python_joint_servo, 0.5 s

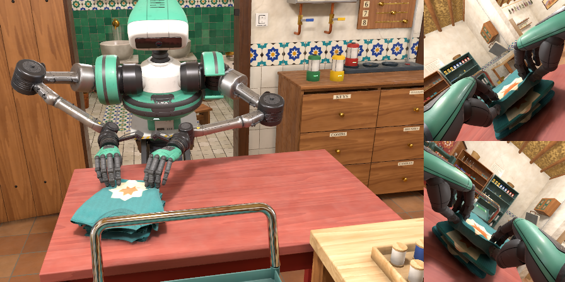R joints -52 126 37 134 -8 -65 122, 541 -150 71, 60 9 -79, 79 5 61, 0, tips 16 46 121, 21 61 126, 4 61 126, -13 54 122, -27 56 109. L joints 83 40 -91 116 -1 -46 84, 565 -44 71, 50 -33 -80, -70 39 -60, 0, tips 18 -46 121, 22 -60 126, 4 -58 125, -12 -53 122, -28 -54 110. Torso joints 174. Base. Camera 1705 15 644, -93 10 -36, 12 99 -1
right.servo_j([-0.905, 2.208, 0.648, 2.336, -0.141, -1.142, 2.130])
right.gripper.move(0.000)
right.move_thumb(0.016, 0.046, 0.121)
right.move_index(0.021, 0.061, 0.126)
right.move_middle(0.004, 0.061, 0.126)
right.move_ring(-0.013, 0.054, 0.122)
right.move_little(-0.027, 0.056, 0.109)
left.servo_j([1.455, 0.693, -1.589, 2.021, -0.026, -0.810, 1.465])
left.gripper.move(0.000)
left.move_thumb(0.018, -0.046, 0.121)
left.move_index(0.022, -0.060, 0.126)
left.move_middle(0.004, -0.058, 0.125)
left.move_ring(-0.012, -0.053, 0.122)
left.move_little(-0.028, -0.054, 0.110)
torso.move(0.174)
base.move(0.000, 0.000, 0.000)

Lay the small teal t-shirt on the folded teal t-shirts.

right.servo_j([-0.919, 2.212, 0.647, 2.346, -0.154, -1.162, 2.136])
right.move_thumb(0.018, 0.066, 0.111)
right.move_index(0.020, 0.044, 0.119)
right.move_middle(0.004, 0.051, 0.121)
right.move_little(-0.027, 0.057, 0.109)
left.servo_j([1.440, 0.702, -1.589, 2.039, -0.042, -0.818, 1.470])
left.move_thumb(0.019, -0.066, 0.111)
left.move_index(0.020, -0.042, 0.119)
left.move_middle(0.005, -0.051, 0.122)
